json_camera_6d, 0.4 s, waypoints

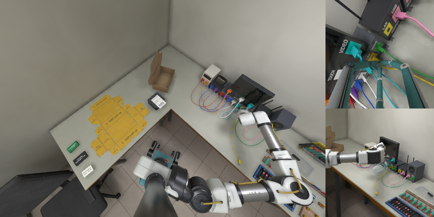R 671 24 944, 48 -16 86, -52 74 43, 5, tips 0 -12 198, 8 4 200, -5 3 200. Base. Camera 933, -1 -37 -93
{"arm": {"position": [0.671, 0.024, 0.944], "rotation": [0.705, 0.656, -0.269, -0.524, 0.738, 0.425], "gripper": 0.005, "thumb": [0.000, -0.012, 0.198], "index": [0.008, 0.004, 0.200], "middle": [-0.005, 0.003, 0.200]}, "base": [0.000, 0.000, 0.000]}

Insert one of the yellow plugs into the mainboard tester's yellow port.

{"arm": {"position": [0.682, 0.014, 0.945], "rotation": [0.705, 0.656, -0.269, -0.523, 0.738, 0.427], "gripper": 0.000, "thumb": [0.000, -0.006, 0.197], "index": [-0.007, -0.004, 0.195], "middle": [0.009, -0.005, 0.194]}, "base": [0.000, 0.000, 0.001]}
